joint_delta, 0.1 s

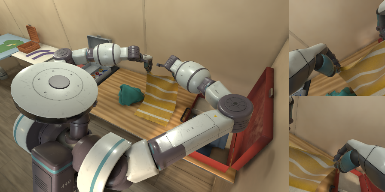R joints 133 43 -102 102 59 -67 71, 847 -142 307, 14 -1 -99, 99 -5 14, 0, tips 21 56 151, 33 68 155, 5 65 153. L joints 128 40 -95 101 58 -70 68, 849 96 314, 14 -1 -99, -99 1 -14, 0, tips 23 -53 152, 30 -68 156, 5 -61 153. Torso joints 436. Base. Camera -73 -434 1006, 62 39 -67, 50 -87 -4

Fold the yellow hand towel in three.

R471489498471463529506501t505529485i496478489m501491495 L473489497470465530502500t503467484i498528487m501508495 B500500500
